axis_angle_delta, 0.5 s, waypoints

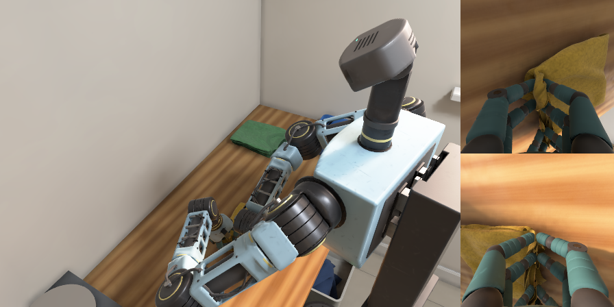R 264 118 34, 5 -24 -97, -20 95 -24, 0, tips 18 -10 128, 19 6 127, -19 8 128, -19 -8 128. L 382 133 34, -3 -38 -93, -6 -92 38, 1, tips 19 11 128, 19 -6 127, -19 -7 128, -19 8 128. Base. Camera -160 620 987, 56 -53 -63, -71 -70 -4

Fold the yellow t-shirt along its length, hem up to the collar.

right position: 0.1 -0.1 0.1; rotation: -0.79 0.61 -0.06 0.3; thumb: 0.0 2.3 -1.4; index: 0.0 -3.3 -2.6; middle: 0.0 -3.6 -2.8; ring: 0.0 3.5 -2.8
left position: -0.1 0.2 0.1; rotation: 0.94 -0.14 0.30 1.9; gripper: 4.7; thumb: 0.0 2.3 0.3; index: 0.0 -2.8 0.4; middle: 0.0 -2.7 0.3; ring: 0.0 2.6 0.3
base: 0.0 0.0 0.0
